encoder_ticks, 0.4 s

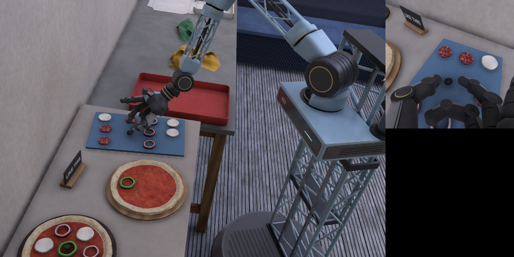R joints 62 63 27 116 -42 -27 71, 688 -299 64, 73 12 -67, 15 -99 -1, 34, tips 0 -29 176, 30 128 154, 0 28 178, -30 -25 119. Torso joints 711. Camera 908 1061 1162, -26 -74 -62, -96 24 12
2754,2761,2360,3368,1565,1746,2855,34,0,-29,176,30,128,154,0,28,178,-30,-25,119,711

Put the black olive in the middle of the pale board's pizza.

2914,2866,2530,3306,1200,1941,2987,34,0,-29,176,30,129,153,0,28,178,-30,-25,119,710
